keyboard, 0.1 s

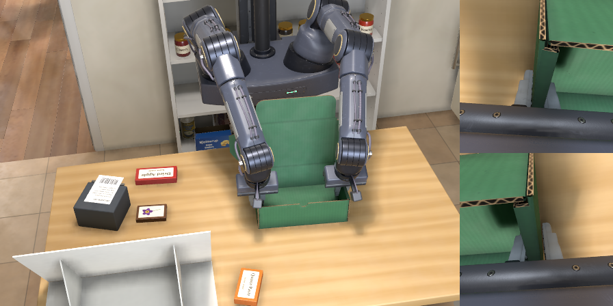R 15 1194 1274, -2 95 32, -100 0 -6, 16. L 253 1187 1293, -3 93 37, -100 0 -6, 10. Base. Camera 1218, -3 62 78, 100 5 0

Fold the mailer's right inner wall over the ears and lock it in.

L> f4 w1 x2
